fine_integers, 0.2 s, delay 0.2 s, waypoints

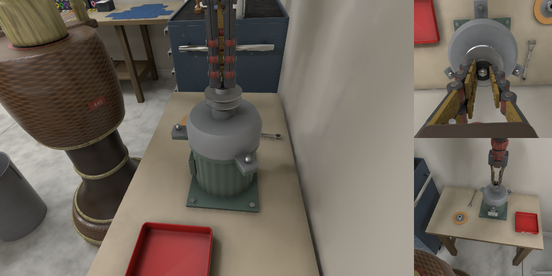R 688 10 1013, 1 0 -100, -44 90 0, 21. Camera 881 -316 1191, -45 60 -66, 83 55 -6
68824,966,101284,-7073,30558,-7,2051

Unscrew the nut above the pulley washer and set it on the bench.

68779,961,101212,-7174,30564,8,748
